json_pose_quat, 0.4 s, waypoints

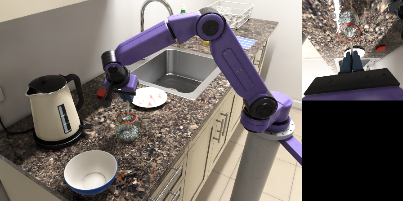R 481 -133 152, -24 -46 -85, 89 -46 0, 9. Camera 565 612 624, -18 -82 -54, -98 22 0
{"arm": {"position": [0.481, -0.133, 0.152], "rotation": [0.140, 0.822, 0.502, -0.231], "gripper": 0.009}}

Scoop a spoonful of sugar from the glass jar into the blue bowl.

{"arm": {"position": [0.482, -0.133, 0.133], "rotation": [0.137, 0.822, 0.507, -0.220], "gripper": 0.000}}
